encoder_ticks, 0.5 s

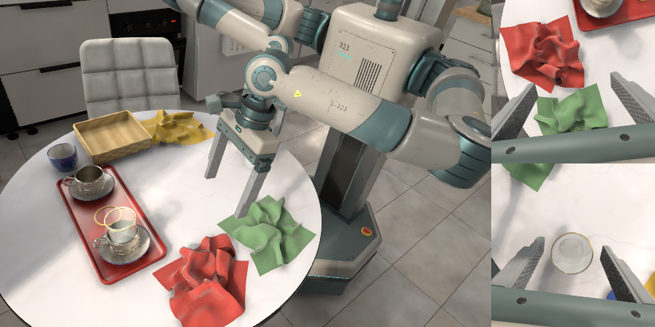R joints 105 32 -101 141 -102 76 -93, 442 -80 832, 26 13 -96, 42 -91 0, 86. L joints 97 23 -83 86 85 -91 52, 713 83 917, 24 -6 -97, -19 -98 1, 112. Torso joints 538. Camera 1058 428 1409, -58 -50 -64, -72 69 11
3248,2408,895,3657,890,2915,987,86,3152,2315,1107,3032,3012,1010,2642,112,538

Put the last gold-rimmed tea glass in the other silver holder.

3225,2403,881,3658,856,2916,997,86,3153,2402,1127,3159,3136,908,2795,128,538
